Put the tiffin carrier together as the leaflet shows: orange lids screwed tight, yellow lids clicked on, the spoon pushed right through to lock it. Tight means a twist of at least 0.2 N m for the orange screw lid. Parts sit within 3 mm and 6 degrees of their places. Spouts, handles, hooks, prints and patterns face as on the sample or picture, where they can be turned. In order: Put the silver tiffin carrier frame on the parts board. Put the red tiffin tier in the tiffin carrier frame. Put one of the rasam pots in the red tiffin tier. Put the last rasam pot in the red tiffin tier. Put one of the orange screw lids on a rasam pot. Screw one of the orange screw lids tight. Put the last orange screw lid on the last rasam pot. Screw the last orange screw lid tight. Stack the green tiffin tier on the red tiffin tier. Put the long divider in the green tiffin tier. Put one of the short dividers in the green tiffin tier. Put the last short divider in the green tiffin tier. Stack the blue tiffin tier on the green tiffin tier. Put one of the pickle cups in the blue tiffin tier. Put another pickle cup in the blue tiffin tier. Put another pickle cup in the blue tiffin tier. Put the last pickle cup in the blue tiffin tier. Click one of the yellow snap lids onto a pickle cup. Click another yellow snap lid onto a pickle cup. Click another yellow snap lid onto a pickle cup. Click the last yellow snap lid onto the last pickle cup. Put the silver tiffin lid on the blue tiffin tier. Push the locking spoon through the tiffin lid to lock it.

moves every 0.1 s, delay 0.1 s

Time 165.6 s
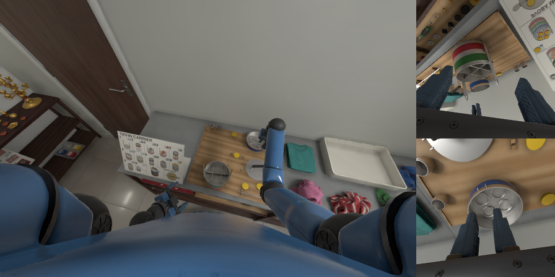C556 R589692371508597522405500532024e566645281 L470677288536574557453462579094e457617177

R532506519500518500500
R530506517500516499500
R522505513500512499500
R514503508501507500500
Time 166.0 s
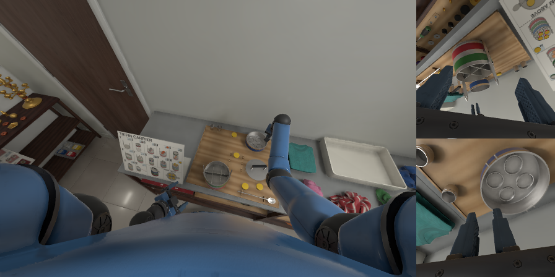C556 R604695379513597519417500556024e572638292 L470677288536574557453462579094e457617177

R506500504501503500500
R501499500500501500500
hold
hold
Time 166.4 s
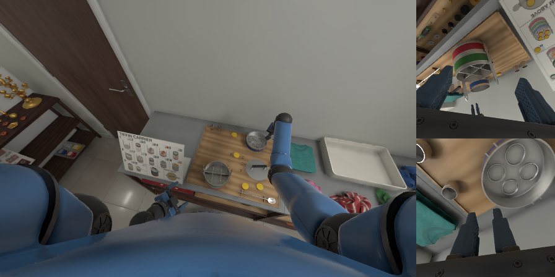C556 R608696381515597519422500562024e574636295 L470677288536574557453462579094e457617177

R499501500 L500500500
R500505500e500504500 L500505500e502504500
R500513500e500512500 L500513500e502512500
R500518500e500518500 L500518500e501518500
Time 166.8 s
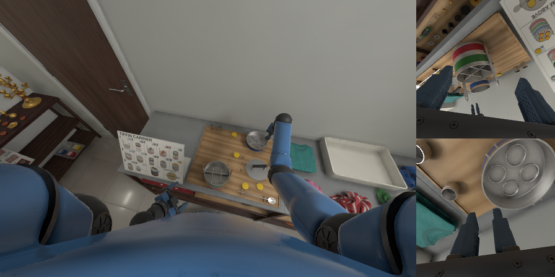C556 R608696381515597519421500562024e574635295 L470678288536574557453462579094e458617177

R500517501e500519500 L500517500e500519500
R500511501e500514500 L500512500e500513500
R500504500
hold
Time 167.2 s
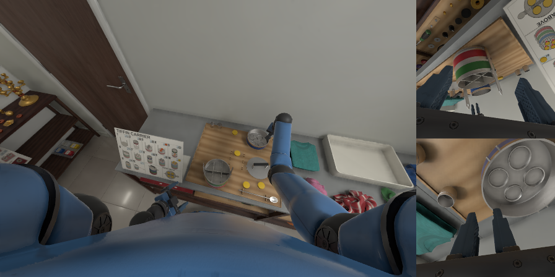C556 R607696382515597519421500562024e574635295 L470677288536574557453462579094e458617177

hold
hold
hold
R500510501500498500500
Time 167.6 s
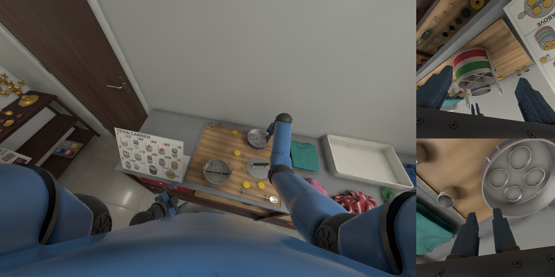C556 R608696382515597519421500562024e574636295 L470677288536574557453462579094e458618177

R501522502500496500500
R502529502500494500500
R502531503500494500500
R501529502500496500500
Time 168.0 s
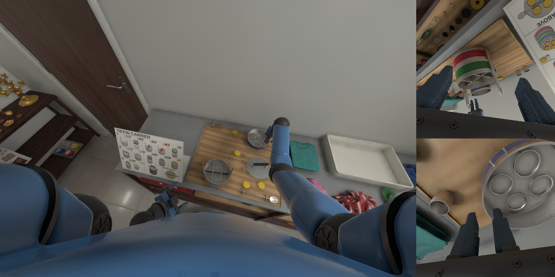C556 R608704382513597519418500557024e575634296 L470677288536574557453462579094e457618177

R501524500
R500518500
R500513500
R500507500
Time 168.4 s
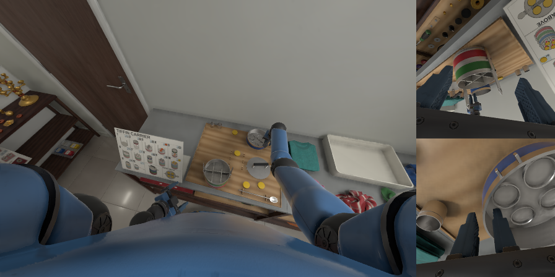C556 R608716383513597519416500554024e577631300 L470677288536574557453462579094e457618177

hold
hold
R500499500500500500476
hold
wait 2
